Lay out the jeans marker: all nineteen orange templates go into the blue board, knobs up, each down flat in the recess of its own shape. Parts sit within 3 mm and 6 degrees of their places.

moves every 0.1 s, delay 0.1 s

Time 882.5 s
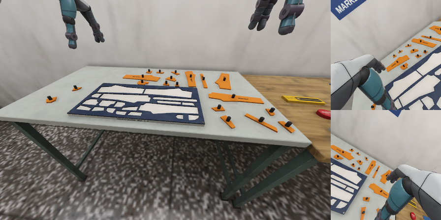C539 R560504339500600500520500598119t521486652i530630654m506630655e643501259 L423518377500600500481500402119t522514652i530370654m506370654e347532293

hold
R500498500 L500498500
R500494499e498503506 L500494499e503500503
R500489499e497503509 L500489499e505499504
R500485499e496498508 L500485499e505494504
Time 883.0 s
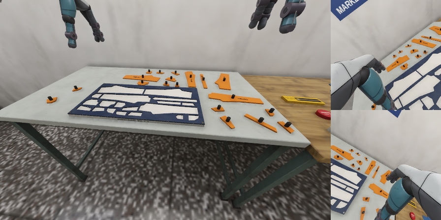C539 R560504339500600500520500598119t521486652i530630654m506630655e643503260 L423518377501600500481500402119t522514652i530370654m506370654e348533294

R500481499e495495507 L500481499e506491504
R499477499e494492508 L500477499e507489505
R499476500501500500500e494488506 L500476500501500500500e507485504
R500480500e496488503 L500480500e505485501
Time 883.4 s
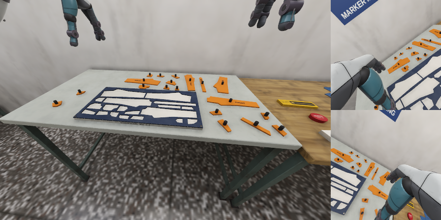C539 R560503341499600501520500598119t521486652i530630654m506630655e641509266 L423517379501600500481500402119t522514652i530370654m506370654e351538299

R501480500e496486502 L500480500e504484500
R500478500e496483502 L500478500e504481500
R499477500e495482502 L500477500e505480501
R499477500e495483502 L500477500e505481501
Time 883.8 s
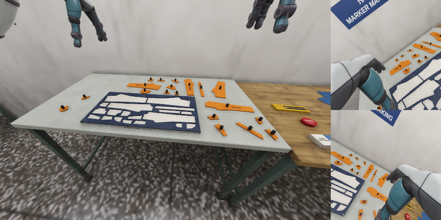C539 R561504344499600501520499598119t521486652i530630654m506630655e640514271 L424518382501600501481501402119t522514652i530370654m506370654e353541303

R500478500e496483501 L500478500e504481501
R501482500e497486501 L500482500e503484500
R501482500e497485501 L500481500e504484501
R500479501e496483501 L500479501e504481501
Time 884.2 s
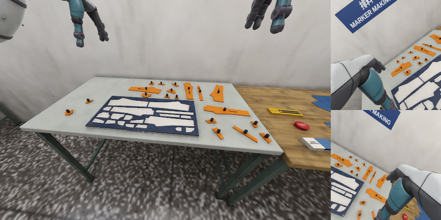C539 R561505347500600501520499598119t521486652i530630654m506630655e639517274 L424518385501600501481501402119t522514652i530370654m506370654e356543306

R499481500e496485502 L500481500e503483501
R499484500e497488502 L501484500e503487501
R500483500e497486501 L501483500e504486501
R501480501e497484501 L500481501e504483501
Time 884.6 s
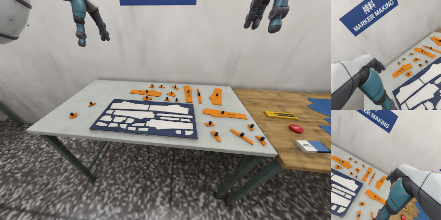C539 R561505349499600501520499598119t521486652i530630654m506630655e638518276 L425518387501600501481501402119t522514652i530370654m506370654e358544308

R501478500e496483502 L500478500e504481501
R500479500e496483502 L500478500e504481501
R499477500e496482502 L500477500e504480501
R500477500e495482502 L500478500e504480501
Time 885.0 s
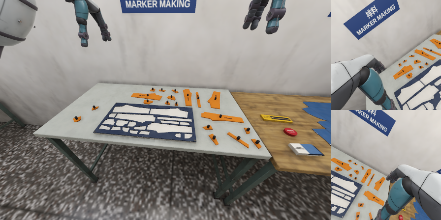C539 R562505351500600501520499598119t521486652i530630654m506630655e637521279 L425519390501600501481501402119t522514652i530370654m506370654e360546311

R500478500e496483502 L500479500e504482501
R500479500e496484502 L500479500e504482501
R500479501e496484502 L500479500e504482501
R500481500e496486502 L500481500e504483501
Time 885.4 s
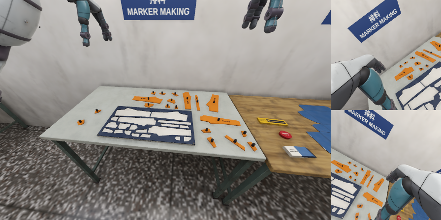C539 R562505353499600501520499598119t521486652i530630654m506630655e635523282 L426519392501600501481501402119t522514652i530370654m506370654e362547313

R500482500e495487503 L500482500e505484501
R500483501e496487502 L500483501e504484500
R500487501e497488501 L500487501499500500500e503485498
R500492501e497494502 L500492501e504493500
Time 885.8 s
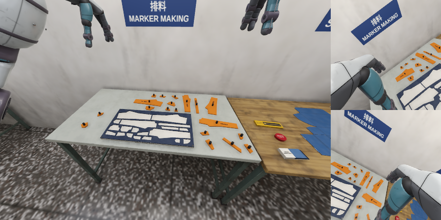C539 R563507356499600501520499598119t521486652i530630654m506630655e634527286 L426520394501600501481501402119t522514652i530370654m506370654e364550316

R500497501499500500500e497499502 Le504498502
Re498503503 L501502501
R500499501
R500498500
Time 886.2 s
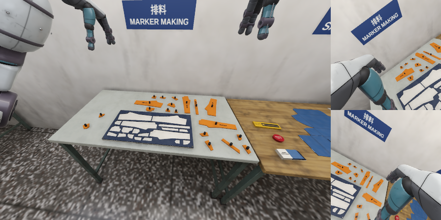C539 R563509357499600500520500598119t521486652i530630654m506630655e633529287 L426523396501600500481500402119t522514652i530370654m506370654e365551317

hold
hold
B503502501
B511507504
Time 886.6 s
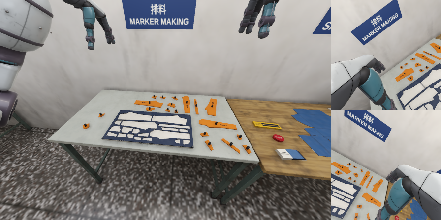C539 R563508357499600500520500598119t521486652i530630654m506630655e633528287 L426522396501600500481500402119t522514652i530370654m506370654e366551317

B522515508
B532523511
B540529514
B545532516
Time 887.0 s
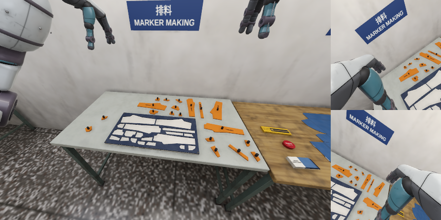C538 R563508357499600501520500598119t521486652i530630654m506630655e634529285 L426522396500600501481501402119t522514652i530370654m506370654e367551316

B546533516
B543531515
B538527513
B529521510
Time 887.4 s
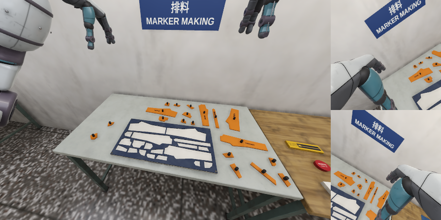C539 R563508357500600500520500598119t521486652i530630654m506630655e635528283 L426523395501600500481500402119t522514652i530370654m506370654e368551315

B519513507
hold
R503498494501500500500
hold
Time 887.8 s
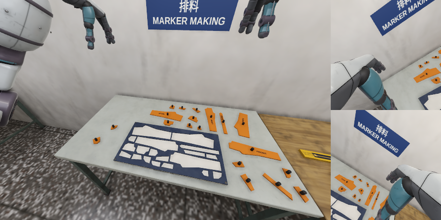C539 R563509357500600499520501598119t521486652i530630654m506630655e634528286 L426523395501600499481499402119t522514652i530370654m506370654e366551316

R502498496
hold
hold
hold
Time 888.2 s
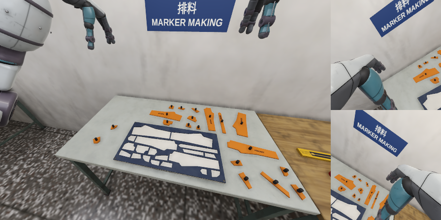C539 R563508357500600501520500598119t521486652i530630654m506630655e633528288 L426522396500600500481500402119t522514652i530370654m506370654e365551318

hold
hold
hold
hold
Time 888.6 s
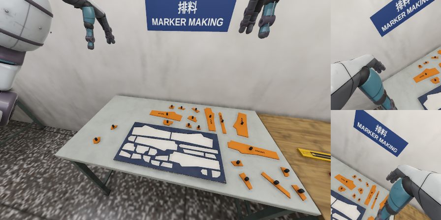C539 R563508357500600500520500598119t521486652i530630654m506630655e633528288 L426522396501600500481500402119t522514652i530370654m506370654e365551318

Li499500500m500508500
Li496500500m500532494
Li493500499m501562471
Li493500499m502564445
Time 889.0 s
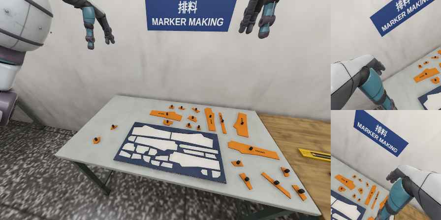C539 R563508357500600500520500598119t521486652i530630654m506630655e633528287 L426522395501600500481500402112t522514652i527371653m506392652e366551317

hold
hold
Lm501503491
Lm501501493
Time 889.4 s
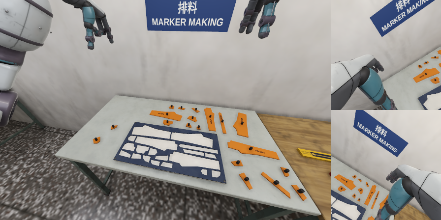C539 R563508357500600500520500598119t521486652i530630654m506630655e633528287 L426522395501600500481500402085t522514652i522371653m508445599e366551317

hold
Ri499500500m500495500
Ri496500500m500471496
Ri494500499m501438475
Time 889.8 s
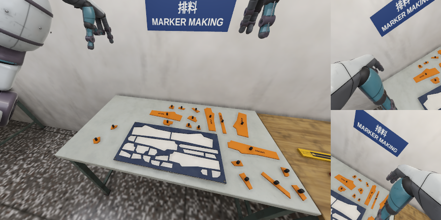C539 R563508357500600500520500598119t521486652i529630654m506627654e633528287 L426522395501600500481500402085t522514652i522371653m509446593e366551317

Ri493500499m502436452
Rm502458448
Rm502484467
hold
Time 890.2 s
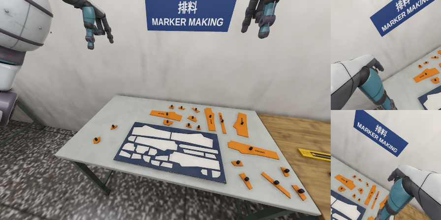C539 R563508357500600500520500598087t521486652i522629653m508557604e633528287 L426522395501600500481500402085t522514652i522371653m509446593e366551317

Rm501498493
Rm500499495
Rt500501500i500492502 Lt500499500i500508502
Rt500504501i500488502 L502502501t500495501i500512502
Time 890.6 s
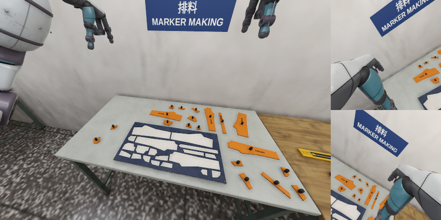C539 R563508357500600500520500598085t521486652i522629653m509554594e633528287 L426522395501600500481500402085t522514652i522371653m509446593e366551317

Rt500508501i500486501 L505504502t500492501i500514501e496496497
Rt500510501i500488500 L512510506500499500500t500490501i500512500e496494497
Rt500511500i500490500 L520517509501498500500t500490500i500510500e501499501
Rt500511500i500490500 L530528513501498500500t500490500i500510500e511511508
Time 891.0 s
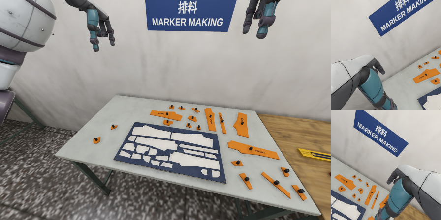C539 R563508357500600500520500598067t522496653i522612654m508554593e633528287 L430525397501600500482500402067t522504653i522388654m509446593e365550317

Rt500511500i500489500 L536535515501498500500t500489500i500511500e514517510
Rt500511500i500489500 L539537517501497500500t500489500i500511500
Rt500511500i500489500 L539538517501497500500t500488500i500511500
Rt500511500i500489500 L539537516501497499500t499489500i500511500
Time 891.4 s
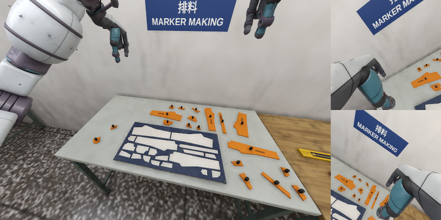C539 R563508357500600500520500598047t522509653i522599654m508554593e633528287 L445539404500600501486501401047t522491653i522401654m509446593e370555321

Rt500511500i501489500 L539538516501497499500t500489500i501511500
Rt500511500i501489500 L539538516501497500500t500489500i501511500
Rt500510500i501491500 L539539517502497500500t500490500i501509500
Rt500510500i500496500 L539539517502498500500t500490500i500504500
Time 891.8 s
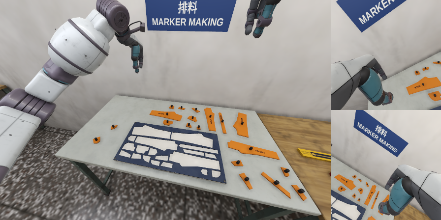C539 R563508357500600500520500598027t522522653i523586655m508554593e633528287 L462556411501600502491502400027t522478653i523415655m509446593e380563326

Rt500510500i500497500 L539539516501498500500t500490500i500503500e525515510
Rt500501500i500497500 L539538516501497500500t500499500i500503500e526514510
Rt501511498i502485497m500500497 L539537516502497500500t501489498i502515497m500500497e528515509
Rt500501500i500499500m500501500 L539538517502497500500t500499500i500500501m499500500e530517509
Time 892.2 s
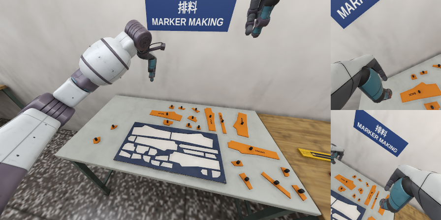C539 R563508357500600500520500598016t522531653i523581655m508554593e633528287 L479572419501600503495503400016t521469653i523419655m509446593e392570331

Ri500502500 L539538517502497500500i500498500e531516508
Rt499499501i499508502m500500501 L538539516502497500500t500501501i499492501m500500501e532516507
L539537517502497500500t500499500e533514506
L539539516501497500500e534514506
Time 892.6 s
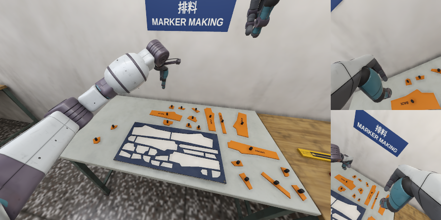C539 R563508357500600500520500598014t522533653i523581655m508555593e633528287 L495589426500600505499505400013t522467653i523420654m508446593e405577335

L539539516502498500500
L539538517502497500500
L539537517502497500500
L538537516502497500500
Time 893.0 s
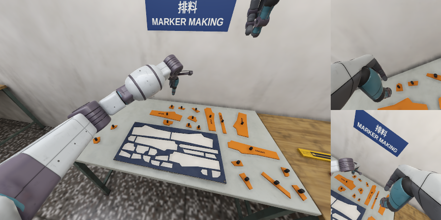C539 R563508357500600500520500598013t521534653i523582655m508554593e633528287 L512605434500600506503506400013t522465653i523419654m509446593e421582337

L537538516502497500500e539508501
L533538514e536507500
L527538512502498500500e531509497
L516538508e521512495
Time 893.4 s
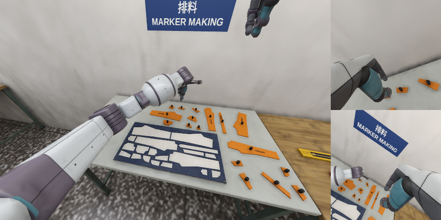C539 R563508357500600500520500598013t521534653i523582655m508554593e633528287 L527621440499600507507507400013t522465653i523418654m509446593e438586338

L508536504e511513495
L502530502
L499524501
L499514501
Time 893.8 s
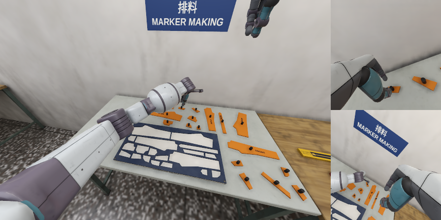C539 R563508357500600500520500598013t521534653i523582655m508554593e633528287 L530636442499600508508508401013t522465653i523418654m509446593e445591336

L500507500
hold
L500501500
hold
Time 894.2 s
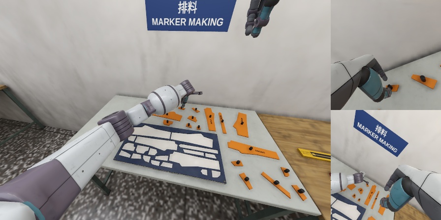C539 R563508357500600500520500598013t521534653i523582655m508554593e633528287 L530638442499600508508508401013t522465653i523418654m509446593e446592335

hold
L499504501
L499508503499500499500t500499500
L499512502t499496500i500503500
L500512501
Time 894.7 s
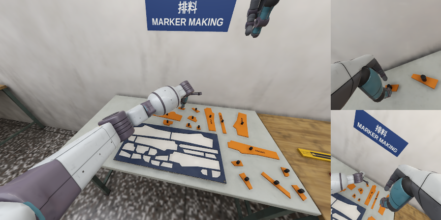C539 R563508357500600500520500598013t521534653i523582655m508554593e633528287 L530641443500600507508507401012t522465653i523419654m509446593e446593335

L500511500t500496500i500503500
L500508500t500497500i500503500
Lt500497500i500503500
Lt500497500i500503500
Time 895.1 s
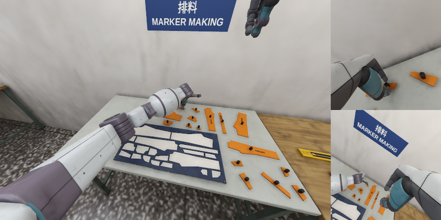C539 R563508357500600500520500598013t521534653i523582655m508554593e633528287 L530645443500600507508507401006t521460653i523422655m509446593e447595334

Lt500497500i500504500
Lt500497500
Lt500497500i501504500
Lt500500499i500501500
Lt500497499i500503499m500500498
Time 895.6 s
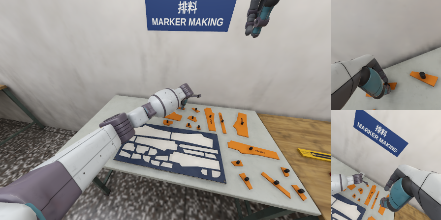C539 R563508357500600500520500598013t521534653i523582655m508554593e633528287 L530645443500600507508507401001t521457653i524426655m509446593e447595334

L500495500i500503499m500501496
L499488498500502500500t500496499i500504499
L497476491500507500500m500500496e480494503
L495470482500512500500m500500496e468494502
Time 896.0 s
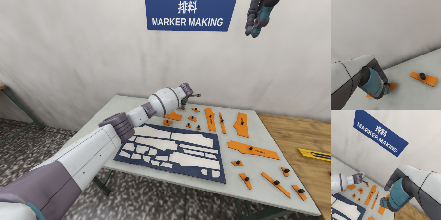C539 R563508357500600500520500598013t521534653i523582655m508554593e633528287 L530643443500600507507507400000t521457653i524427655m509446589e446594334

L492474471500520500500t501496499i501504499m500500496e455499498
L489486462500526500500t501495499m500500496e447505493
L487496458499529499500i501505499e445506490
L488499457499531499500m500499497
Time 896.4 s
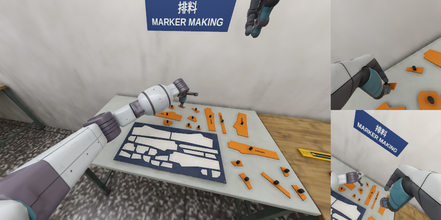C539 R563508357500600500520500598013t521534653i523582655m508554593e633528287 L527633431501600508480509402000t522457653i524427655m509446585e428594334

L488501457499532499500
L488500456498531499500t500495499m500499498
L488500456498531500500
L488500456498531500500
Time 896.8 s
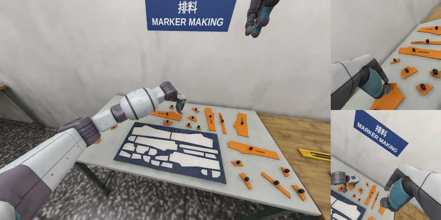C539 R563508357500600500520500598013t521534653i523582655m508554593e633528287 L522632413505600507439509421000t522457653i524427655m509445582e408595328

L488501457498531499500e469493490
L488501457498531499500e473493491
L488501457499531499500
L488501456498532500500
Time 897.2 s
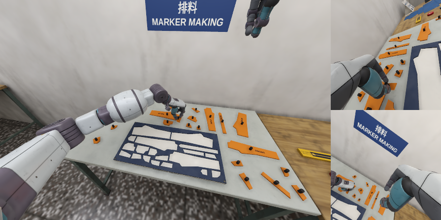C539 R563508357500600500520500598013t521534653i523582655m508554593e633528287 L518632394507600504411508456000t521457653i524427655m509445581e394593324

L488500456498532500500
L489499457498531500500
L489500457498531500500
L489500457499531500500
